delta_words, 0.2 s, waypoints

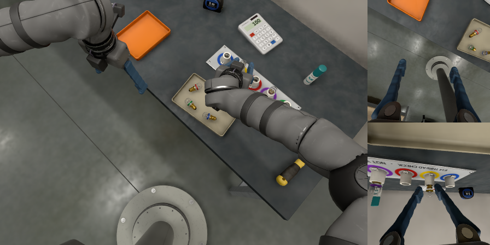R 197 675 390, 41 62 67, -89 13 43, 34. L -173 578 296, 0 100 0, 89 0 -45, 124. Camera 1531, 0 96 28, 100 0 0

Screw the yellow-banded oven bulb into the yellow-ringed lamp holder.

R up 8 away 3 tipnear 24 ccw 14 tipleft 6 L right 0
